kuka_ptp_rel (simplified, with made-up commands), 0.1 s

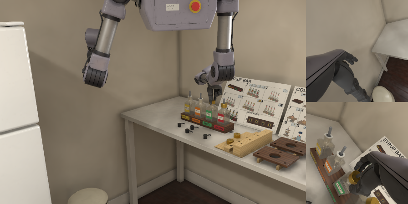R joints -4 0 82 -26 -49 46, 437 -329 164, -1 -1 -100, 83 -56 -1, 45, tips 15 17 124, 23 77 126, 5 77 125, -11 40 66, -27 37 59. L joints -5 21 128 15 -84 13, 430 331 396, 0 0 -100, -100 0 0, 96, tips 15 12 123, 26 -105 124, 5 -106 125, -16 -106 122, -40 -102 103. Torso joints 732. Base. Camera -1242 318 703, 94 -16 -29, -18 -98 -4

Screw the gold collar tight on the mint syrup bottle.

R: PTP_REL {A1 -0.58, A2 2.79, A3 1.86, A4 11.62, A5 0.81, A6 -15.12}
R: GRIP(44.9)
L: PTP_REL {A1 -0.07, A2 0.06, A3 0.04, A4 0.03, A5 0.02, A6 0.05}
